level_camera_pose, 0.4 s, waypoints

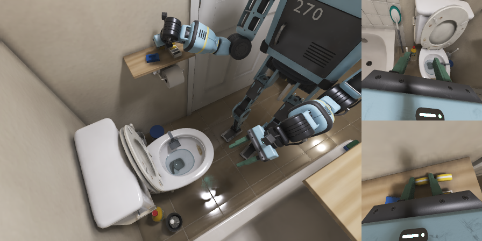R -106 602 800, -30 76 57, 88 0 47, 35. L 193 622 212, -75 64 -19, -25 1 97, 60. Base. Camera 1505, -1 87 50, 100 1 0
R474650450470576557588500547035 L548655303425564481475501597060 B500500500

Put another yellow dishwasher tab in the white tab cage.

R474649450470577557588500547030
